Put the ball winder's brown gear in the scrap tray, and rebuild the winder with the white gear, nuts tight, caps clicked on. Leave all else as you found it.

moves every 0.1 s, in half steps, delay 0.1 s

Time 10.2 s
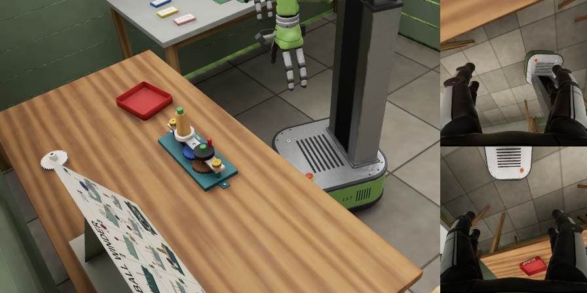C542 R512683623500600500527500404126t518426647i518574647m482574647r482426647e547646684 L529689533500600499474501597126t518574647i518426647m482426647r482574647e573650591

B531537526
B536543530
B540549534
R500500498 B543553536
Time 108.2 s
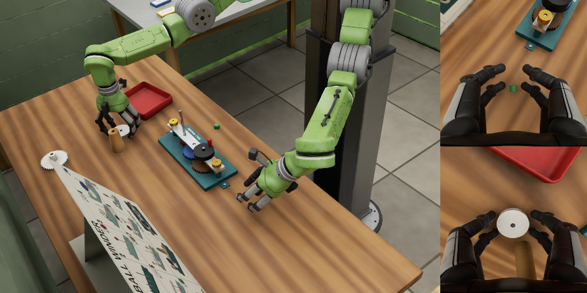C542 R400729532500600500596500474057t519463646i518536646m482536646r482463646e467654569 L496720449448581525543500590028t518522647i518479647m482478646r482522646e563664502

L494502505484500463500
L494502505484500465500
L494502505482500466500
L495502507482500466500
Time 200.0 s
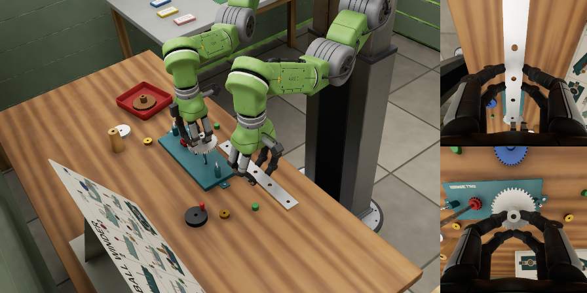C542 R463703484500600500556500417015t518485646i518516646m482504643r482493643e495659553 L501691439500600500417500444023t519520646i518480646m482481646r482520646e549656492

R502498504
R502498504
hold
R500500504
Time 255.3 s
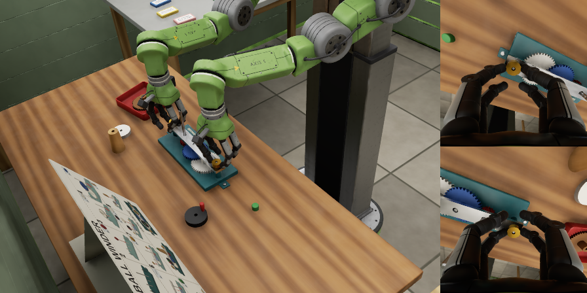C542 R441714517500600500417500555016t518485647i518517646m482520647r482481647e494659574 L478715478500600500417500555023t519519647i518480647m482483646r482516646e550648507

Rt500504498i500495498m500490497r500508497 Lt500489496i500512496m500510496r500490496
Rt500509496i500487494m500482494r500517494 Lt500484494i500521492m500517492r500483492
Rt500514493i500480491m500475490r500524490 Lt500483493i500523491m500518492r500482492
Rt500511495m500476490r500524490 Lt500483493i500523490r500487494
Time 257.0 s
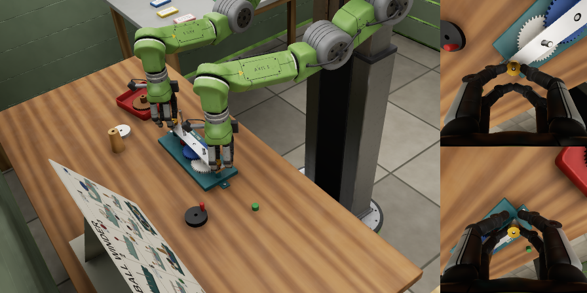C542 R439714523500600500532500595013t518486647i518515647m482518648r482482648e494663576 L480715473501600500532500595018t519517646i518482646m482494642r482505642e550654505

R512502517500624500500m500490497r500512496 L488498485500624502500
R516502514502624500500m500489496r500512496 L487498489500624502500
R517500512502624498500m500488496r500513496 L483498492500624500500
R519500508500624498500r500514495e504506504 L481498496500626500500e479518490
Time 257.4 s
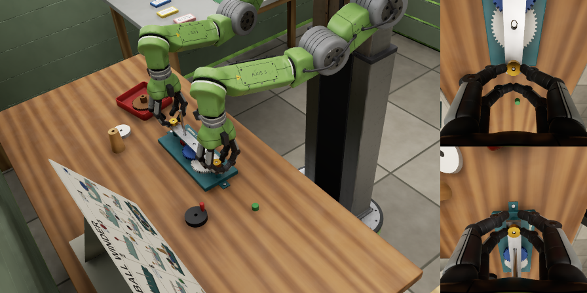C542 R442714525500600500593500536013t518486647i518515647m482518648r482482648e496666579 L478715470500600500593500536018t519517646i518482646m482494642r482505642e547656504

R521502504500624500500m500487495 L480498500500626500500
R520500498502624500500m500486495r500514494 L483498506500624500500
R519500494502626498500m500485495r500515494 L483498510500624500500
R517500492500624498500m500485494 L485498514500624502500
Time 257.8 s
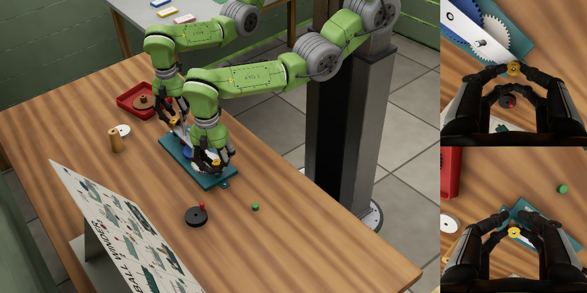C542 R446715525500600500587500451013t518486647i518515647m482518648r482483647e498668579 L474715470501600500587499451018t518517646i518482646m482494642r482505642e543659502

R515500488500624500500m500484494 L488498515500624502500
R511500489500608500500m500483494r500516494 L492498517500608500500
R505500491500580500500m500482494 L495498515500580500500
R504500496500548500500t500494500i500506500m500488494r500511494 L499498510500548500500t500491497i500512496m500505498r500495498
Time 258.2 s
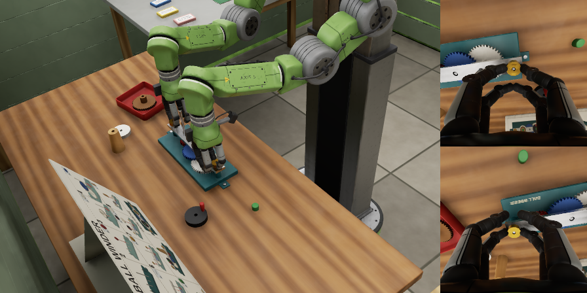C542 R448715523500600500531500405013t518486647i518515647m482518647r482483647e498671578 L472715473500600500530500405018t519517646i518482646m482494642r482505642e542661503

Rt500491500i500508500m500492495r500507495 Lt500499500i500500501m500501500r500499500
Ri500508500m500493495r500506495 Lt500501500i500499500m500499500r500501500
R500498502m500493495r500505496 Lt500501500i500499500m500499500r500502500
R498498504500478500500i500502500m500494496r500504497 L504500498500478500500t500501499i500498499m500498499
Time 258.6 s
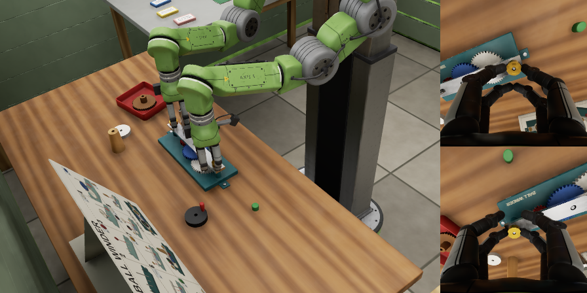C542 R448715522500600500522500402029t518477647i518522647m482519645r482482645e498671578 L471715473500600500522500402023t519519647i518481647m482492642r482507643e542661503

R497496508500446500500m500494497r500503498 L505500493500446500500t500502500i500497500m500497500r500503500
R495496513500414500500m500495498r500502499 L509498489500412500500t500504499i500495500m500491502r500510502
R491496515498392500500m500496499r500501500 L511498489500390500500t500504500i500497500m500489503r500512503e504494496
R488498515498380500500m500497499r500501500e496494504 L515498488500380500500t500502500i500499500m500490503r500511503
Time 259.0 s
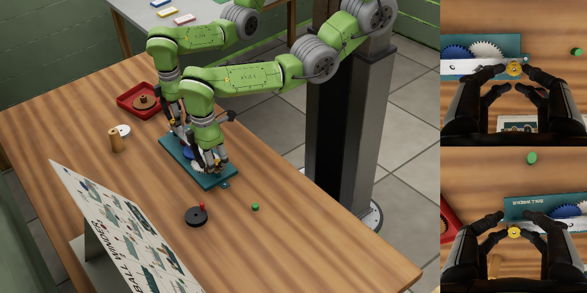C542 R447715524500600500561500421030t518477647i518523647m482519644r482482644e498670579 L472715472500600500561500421029t519522646i518477646m482487643r482512644e543660503

R485498512500376500500m500498500r500499500e494492501 L517500492500378500500m500493502r500507502e504498498
R485500508500376502500m500498500r500499501 L520500496500376500500m500495502r500504501
R482500504500376502500m500499500r500498501 L520498498498376500500r500503501
R484500502500376500500m500499500 L521498504500376500500
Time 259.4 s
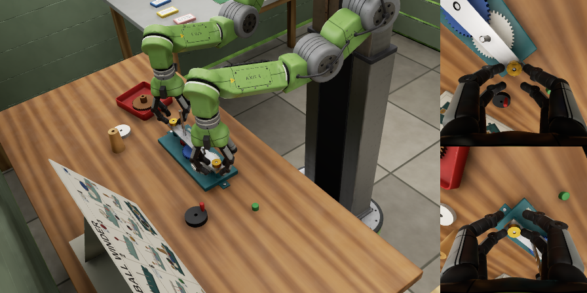C542 R443715526500600500600500507030t518477647i518523647m482520645r482480645e497667579 L476715470500600500600500507030t519523647i518477646m482478646r482522646e546659503

R483496496500374500500r500498501 L519498508500374500500
R485498491498374500500m500500501r500497501 L517498512500374500500
R487498487498376502500m500502501 L516500514500376500500
R490498485498376502500m500503501 L512498517500376500500
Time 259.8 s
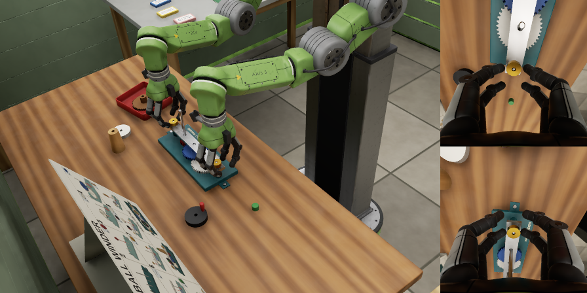C542 R440715524500600500558500581030t518477647i518523647m482520646r482478646e494664577 L480715472500600500558500582030t519523647i518477646m482477647r482523647e549655505

R496498482498376500500 L508498519500376500500
R500498484498376500500 L502498520500376500500
R504498483498376502500 L500500520500376500500
R509498485500378502500 L496500519500378500500
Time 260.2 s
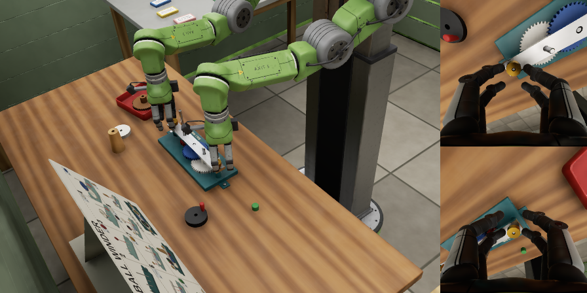C542 R439715520500600500475500597030t518477647i518523647m482523646r482477646e493661575 L480715476500600500474500597030t519523647i518477646m482477647r482523647e551651506

R511498485500380500500 L494498517500380500500
R511498489500402500500 L493498513500402500500
R508500495498438500500 L495498509500438500500
R504500500498470500500t500505500i500495500m500496500r500504500 L496498504500470500500t500495500i500504500m500505500r500495500
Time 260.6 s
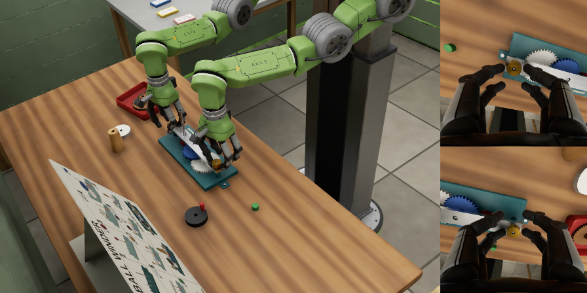C542 R441715518500600500419500559030t518477647i518523647m482523646r482477646e493658574 L479715478500600500420500559030t519523647i518477646m482477647r482523647e550648507

R502500502 L500498502500488500500
R502498500500498500500t500505500i500495500m500495500r500504500 Lt500495500i500504500m500505500r500495500
R502498500500500500500t500505500i500495500m500495500r500505500 Lt500495500i500504500m500505500r500495500
Rt500504500i500496500m500496500r500499500 Lt500499500i500504500m500504500r500496500
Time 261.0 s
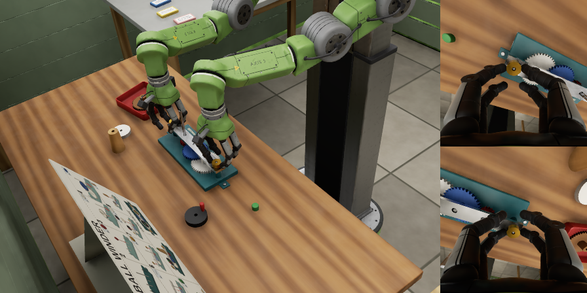C542 R441715518500600500417500555019t518483647i518517647m482518647r482480647e493658574 L478715478500600500416500555022t519519647i518481646m482483647r482517647e550648507

Rt500502499i500497499m500497499r500503499 Lt500496498i500505498m500504498r500495498
Rt500505497i500491496m500490496r500511496 Lt500490496i500513495m500512495r500488495
Rt500510495i500484492m500482492r500519492 Lt500484493i500521491m500519491r500481491
R502498502500504500500t500513494i500481491m500478490r500523490 L502500502500504500500t500483493i500522491m500517492r500483492
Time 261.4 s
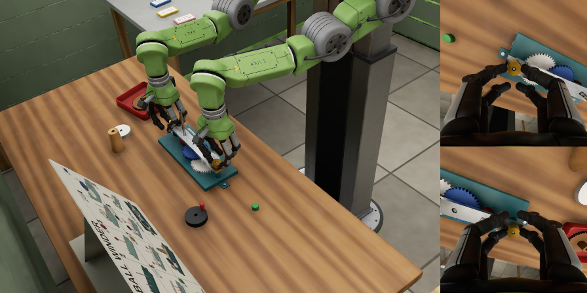C542 R441715518500600500417500555003t518489644i518508643m482517646r482481646e493658574 L478715478500600500417500555019t519518646i518482646m482493643r482506643e550648507

R498498504500524500500t500509496 L504498500500524500500t500482493i500523490m500512494r500488494
R495498507500550500500t500503499i500495498m500483493r500518493 L508498495500552500500
R493498511500584500500t500496502i500505503m500493498r500508498e496502498 L509498491500584500500e504520500
R494496517500610500500t500493502i500510504m500497499r500503499e498510504 L511498487500608500500e500516498
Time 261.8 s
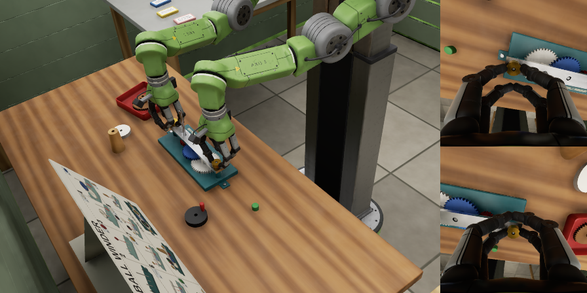C542 R440715519500600500439500579000t518491643i518505642m482517646r482482646e493659574 L479715477500600500439500580018t519517646i518482646m482494642r482506642e551649507

R496498519500622500500t500494502i500509503m500497499 L508498483500622502500
R498498520500624500500t500502499i500498499m500488496r500512496 L504498481500624502500
R502498520502624500500t500510496i500486494m500480492r500521492 L500498482498624500500
R506498519502624500500t500512495i500483492m500478490r500523490 L496498482498624500500
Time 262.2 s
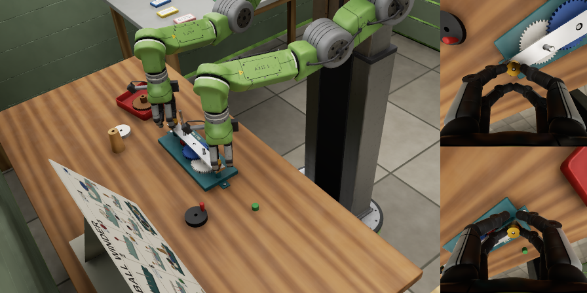C542 R439715522500600500521500598000t518490643i518507643m482517646r482481646e494663576 L480715473500600500521500598018t519517646i518482646m482494642r482506642e551652506

R510498517500624500500i500488494 L492498485500626500500
R512498515500626500500t500503499i500495498m500483493r500518493 L489498487500626500500
R515498512500624500500t500495501i500505502m500493497r500508497 L485498489500624500500
R517498508500624498500t500492502i500510503m500497499r500503499 L483498494500624500500
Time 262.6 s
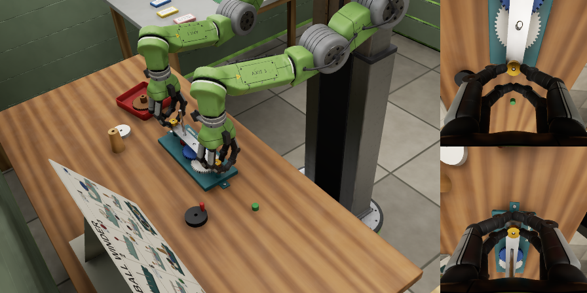C542 R442715525499600500589501546000t518491643i518505642m482517646r482482646e496666579 L478715470500600500589500546018t519517647i518482646m482494642r482506642e547655504

R519498504500624498500i500509503 L482498498500624500500
R518498500502626498500t500502500i500499499m500488496r500511496 L482498502500626502500
R520498496502624500500t500511496i500486494m500479491r500520492 L483498506500624502500
R517498492500624500500t500513495i500483492m500477490r500522491 L485498510500624500500
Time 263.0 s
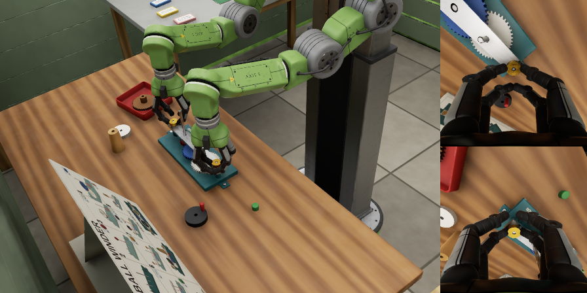C542 R445715525500600500592500461001t518490644i518507642m482518646r482483646e498669579 L474715470500600500592500461019t519517647i518482646m482494642r482506642e544657503

R515498490500624500500t500508497i500488495m500477490r500521491 L488498515500624500500
R513498489500620498500t500503499i500496498m500481492r500517493 L490498517500618500500
R509498489500596500500t500495502i500506503m500491498r500506498 L493498515500590502500
R503498492500566500500t500492503i500510504m500496499r500502500 L493498507500558502500
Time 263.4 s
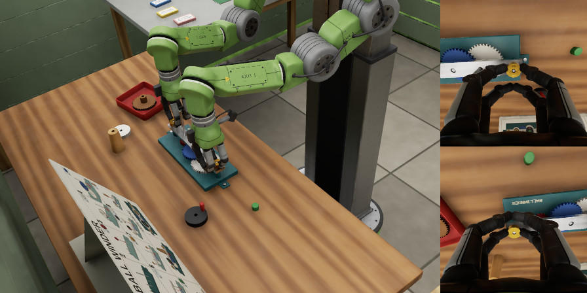C542 R448715523500600500536500407000t518491643i518505642m482518646r482483646e498672578 L473715473501600500538500407018t520517647i518483646m482494642r482506642e543659503

R502500496500534500500t500493502 L494498503500528502500
Rt500502499i500498499m500487495r500512496
R500500502t500511495i500486493m500478491r500521491
Rt500512495i500483492m500476490r500523490 Li501522491
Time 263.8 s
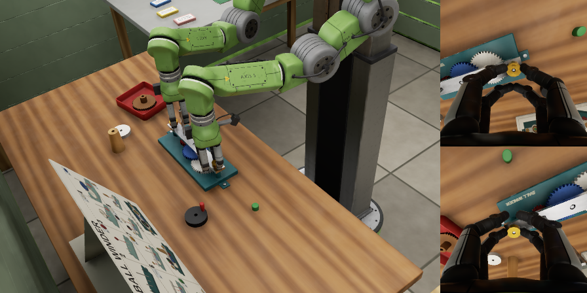C542 R448715522500600500521500402001t518490643i518507643m482519646r482482646e498672578 L472715473500600500526500403018t520517647i518483646m482494642r482506642e543660503

Li501522491
Rt500505498i500492496m500477490r500521491 Lt499487495i501517493m500509496r500491496
Rt500500499i500499499m500483493r500515494 Lt500496499i500506498m500503499r500497499
Rt500491503i500511504m500495498r500504499 Lt500501500i500499500m500499500r500501500
Rt500485503i500519505m500503500r500496500 Lt500501500m500499500r500501500
R500496502t500486504i500519505m500504500r500495501 L500496502t500502500i500499500m500498500r500502500
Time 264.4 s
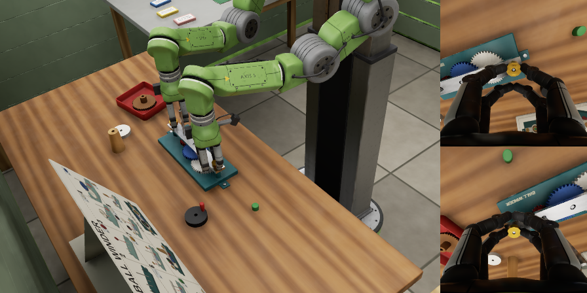C542 R448715522500600500522500402005t518487644i518508643m482519646r482482646e498672578 L472715473500600500526500403021t520518647i518481646m482493643r482507643e542660503

R500480502t500492502i500512503m500504500r500495501 L500480502t500502500i500498500m500498500r500502500
R502462502i500505501 L502460502t499505499i500495500m500492501r500508501e492500497
R502452502m500501500r500499500 L502454502500500500500t499504499m500489502r500511502e492500497
R500458502500498500500t500498500i500503500m500503500r500497500 L502458498t499500500i500499500m500491503r500509503
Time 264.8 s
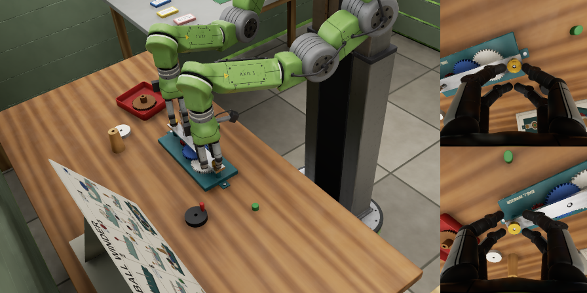C542 R448710522500600500521500402031t518477647i518523647m482523646r482477647e497670577 L471710473500600500526500403028t520522647i518478646m482488643r482511643e542660503

R484474506500490500500t500492500i500508500m500508500r500492500 L497474486500496500500t499504500i500495500m500488502r500512502
R465492512500476500500t500487500i500513500m500513500r500487500 L493490471500490500500t499509500i500490500m500485502r500515502
R430498519500456500500 L484498443500482500500t500513500i500486500m500483501r500517501
R400500524500438500500 L476500420500476498500t500510500i500490500
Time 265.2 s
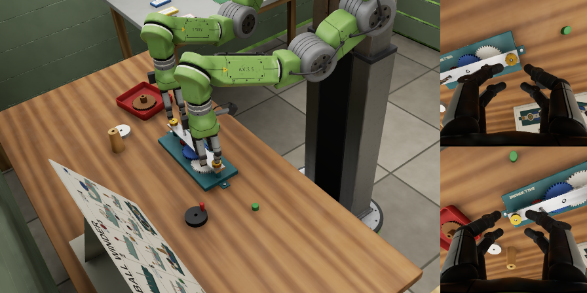C542 R443706524500600500533500406049t518467647i518532647m482532647r482468647e493666576 L470705469500600500530500405042t518529647i518471647m482473646r482526646e538657500

R382498526500426500500 L472500406500472500500
R378498527500422500500i500501500 L472500404500470500500r500503500
R378498525500422502500 L475502414498472502500
R384498524498424502500 L479510428498476502500r500501500
